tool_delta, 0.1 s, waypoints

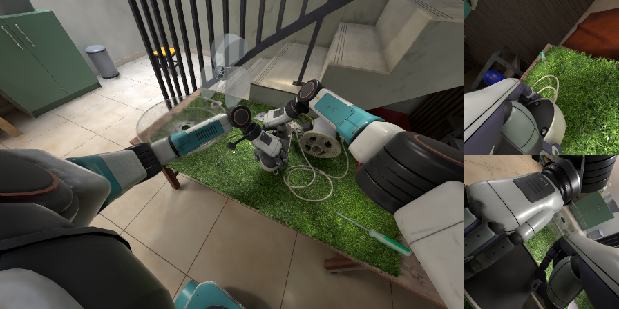R 157 445 465, 9 98 15, -98 6 19, 0, tips 18 39 104, 20 53 103, 7 34 78, -8 29 71, -17 31 63. L 144 476 355, 23 97 7, -85 16 49, 80, tips 14 -1 122, 21 -95 122, 3 -97 123, -13 -104 119, -28 -93 102. Camera 543, 0 77 64, 100 0 0

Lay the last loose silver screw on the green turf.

R500499498500500501501t499503498i500497498m500500501r500500499l501500500 L500500501500500499486t501479499i499505501m501506501r501509502l500499500
